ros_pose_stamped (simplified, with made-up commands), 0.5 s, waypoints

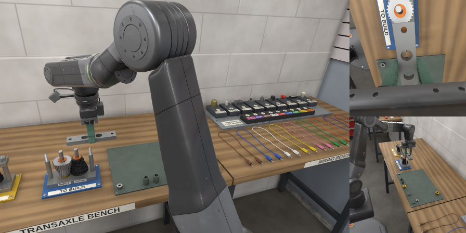R 556 198 150, 0 -1 -100, 100 -3 0, 33. Base. Camera -138 215 564, 82 -36 -45, -38 -92 6
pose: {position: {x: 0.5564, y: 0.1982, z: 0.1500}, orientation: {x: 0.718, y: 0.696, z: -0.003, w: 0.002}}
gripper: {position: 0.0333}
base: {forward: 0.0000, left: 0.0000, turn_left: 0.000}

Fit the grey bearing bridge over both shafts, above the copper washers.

pose: {position: {x: 0.5515, y: 0.2738, z: 0.1386}, orientation: {x: 0.718, y: 0.696, z: -0.001, w: 0.000}}
gripper: {position: 0.0000}
base: {forward: -0.0001, left: 0.0002, turn_left: 0.000}
